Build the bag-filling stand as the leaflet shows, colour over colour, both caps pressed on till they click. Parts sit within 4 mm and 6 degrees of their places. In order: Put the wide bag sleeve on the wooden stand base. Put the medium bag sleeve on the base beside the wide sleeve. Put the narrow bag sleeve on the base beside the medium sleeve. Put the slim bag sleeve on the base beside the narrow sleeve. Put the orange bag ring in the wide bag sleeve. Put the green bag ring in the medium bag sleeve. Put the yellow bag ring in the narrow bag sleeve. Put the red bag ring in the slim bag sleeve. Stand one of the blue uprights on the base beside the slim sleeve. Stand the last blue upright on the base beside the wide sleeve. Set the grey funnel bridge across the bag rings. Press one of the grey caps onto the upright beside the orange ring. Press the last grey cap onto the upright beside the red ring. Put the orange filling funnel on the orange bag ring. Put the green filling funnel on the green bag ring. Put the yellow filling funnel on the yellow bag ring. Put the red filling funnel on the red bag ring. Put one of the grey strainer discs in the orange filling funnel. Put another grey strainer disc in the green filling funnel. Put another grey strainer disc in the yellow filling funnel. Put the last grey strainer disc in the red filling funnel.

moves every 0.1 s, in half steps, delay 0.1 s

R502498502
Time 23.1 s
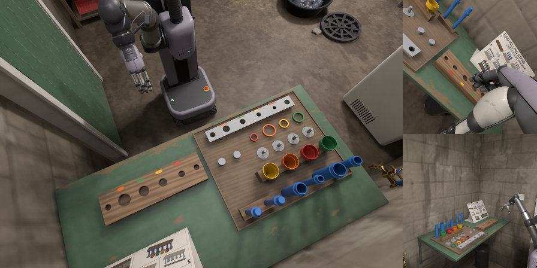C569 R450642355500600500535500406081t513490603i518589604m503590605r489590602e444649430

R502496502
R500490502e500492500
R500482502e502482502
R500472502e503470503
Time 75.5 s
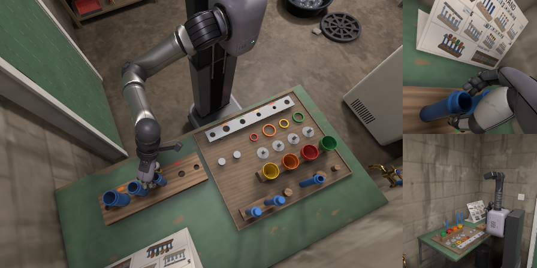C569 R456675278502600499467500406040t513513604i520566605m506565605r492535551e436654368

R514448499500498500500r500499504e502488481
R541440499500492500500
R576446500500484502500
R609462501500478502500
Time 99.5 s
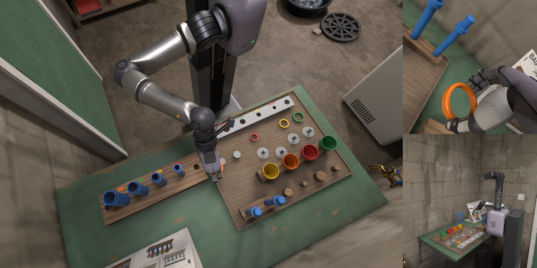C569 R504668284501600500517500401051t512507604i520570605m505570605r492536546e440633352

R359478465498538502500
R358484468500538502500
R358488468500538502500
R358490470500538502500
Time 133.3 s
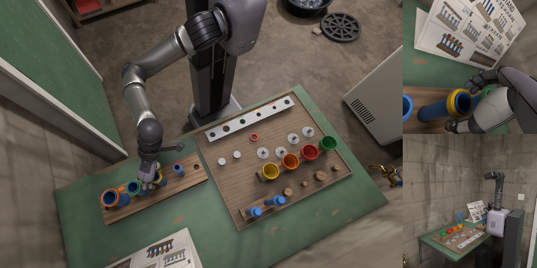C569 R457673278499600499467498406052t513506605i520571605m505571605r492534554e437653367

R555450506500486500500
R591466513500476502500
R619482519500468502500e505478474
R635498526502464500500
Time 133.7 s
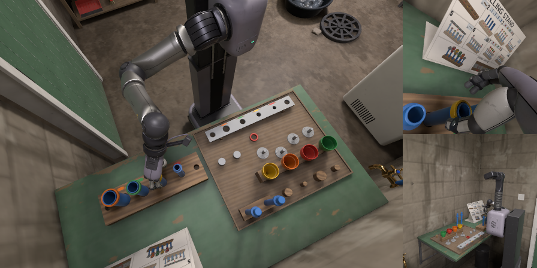C569 R466667279499600498475498403052t513507605i520571605m505571605r492534555e436650365

R642508532502462500500
R641520537502462500500
R638534543500462500500
R633544549502462498500
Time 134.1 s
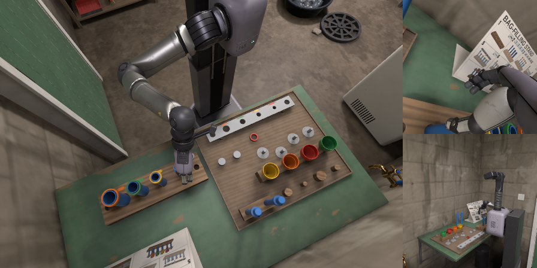C569 R488669284498600499496499400052t513507605i520571605m505571605r492534555e437645360

R631550555502460498500
R628550560502460498500
R625552565502462498500
R622552570502462498500
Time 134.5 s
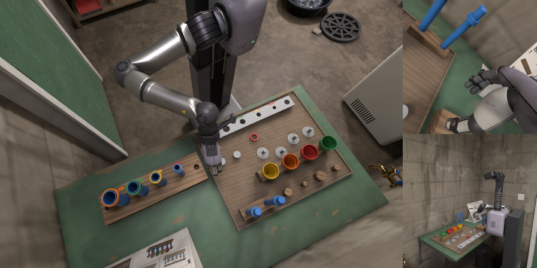C569 R510677292499600499518499402052t513507605i520571605m505571605r492534555e439636354

R617552577502462500500
R614552582502462500500
R611552586502462500500
R608552591502462498500
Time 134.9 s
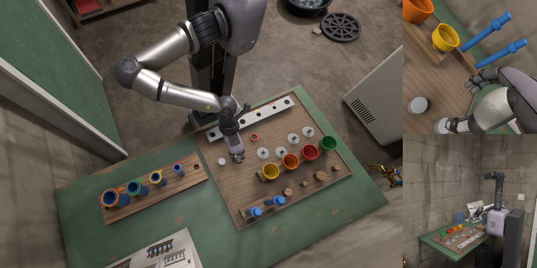C569 R528685304498600499538500408052t513507605i520571605m505571605r492534555e447621344

R605552596502462498500
R594550592502466498500
R577546581502470498500
R557544563502478498500
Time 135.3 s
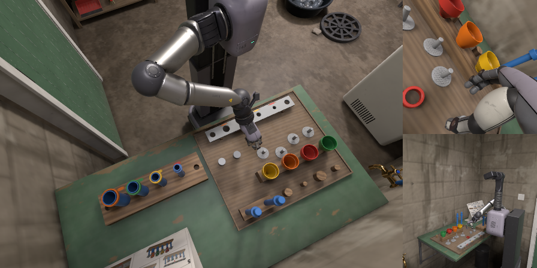C569 R545694319499600499556500417052t513507605i520571605m505571605r492534555e464613332

R538544545502484498500
R522538528
R511524514
hold
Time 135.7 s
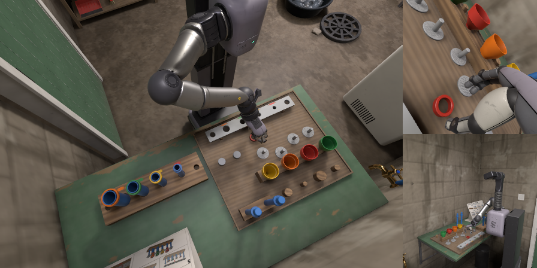C569 R551701326500600500563500422052t513507605i520571605m505571605r492534555e474615327

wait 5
R500500500
hold
hold
R500514502t500503500i500499500m500499500
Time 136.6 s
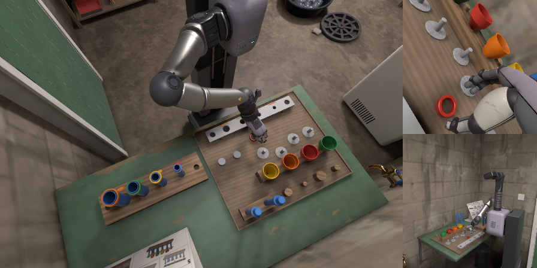C569 R551701326500600500563500423052t513507605i520571605m505571605r492534555e475616326

R502528502t500508500i500496500m500496500r500500499
R502540502t500503500i500498500m500498500r500500501
R502542502t500499500i501500500m501500500
R502538502i500501500m500502500r500500501
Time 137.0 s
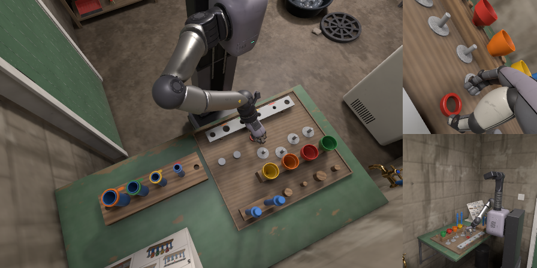C569 R551706326500600500563500423044t513512605i520569605m505569605r492534555e477618325

R500532502i500501500m500501500
R500522502
hold
hold
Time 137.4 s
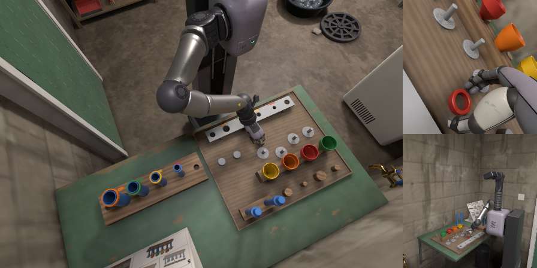C569 R551711326500600500563500423048t513509605i520570605m505570605r492534556e478622324

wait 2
Rt500505500i500495500m500495500
hold
Rt500505500i500495500m500495500
Rt500504500i500495500m500495500
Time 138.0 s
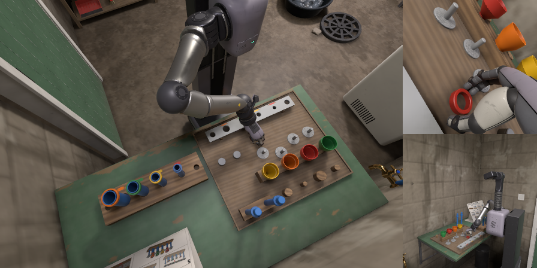C569 R551711326500600500563500423042t513512605i520566605m505567605r492534556e479622324

Rt500504500i500495500m500495500
Rt500504500i500495500m500495500
Rt500504500i500495500m500495500
Rt500499500i500499500m500495500
